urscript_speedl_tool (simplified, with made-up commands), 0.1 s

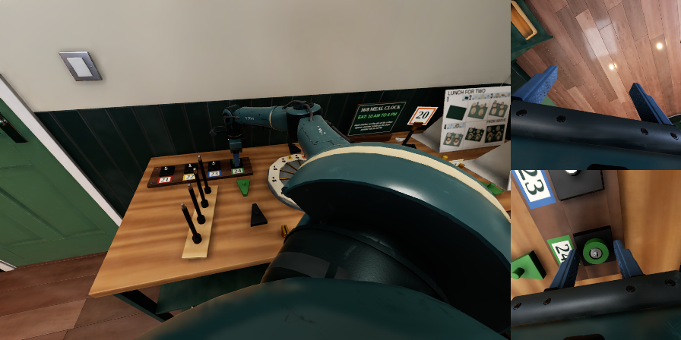R -86 465 625, -1 100 0, -19 0 98, 52. L -473 283 -277, -1 100 0, -50 0 -86, 110. Base. Head -53 40. Camera 503, 0 64 77, 100 0 0

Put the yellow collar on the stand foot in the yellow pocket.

right: speedl(in_tool([0.001, -0.001, -0.005, 0.00, 0.00, 0.00]), a=5)
right: rq_move(133)
left: speedl(in_tool([0.000, 0.000, 0.000, 0.00, 0.00, 0.00]), a=5)
left: rq_move(0)
set_base([0.000, 0.000, 0.00])
set_head([0.00, 0.00])
